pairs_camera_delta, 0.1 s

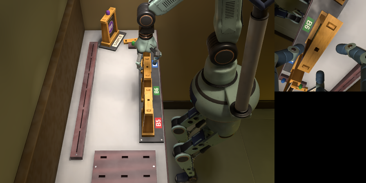R 36 -135 1300, 1 66 76, -100 0 1, 65, tips 0 -41 146, 35 20 146, -35 20 146. Base. Camera 1095, -1 -66 -75

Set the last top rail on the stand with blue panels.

position x=-3 y=-6 z=-1 rotation rx=+0.0 ry=-0.7 rz=-0.8 grip=-6 thumb thumb_x=+0 thumb_y=+4 thumb_z=+0 index index_x=-4 index_y=-2 index_z=+0 middle middle_x=+4 middle_y=-2 middle_z=+0 | base forward=+0 left=+0 turn_left=+0.0
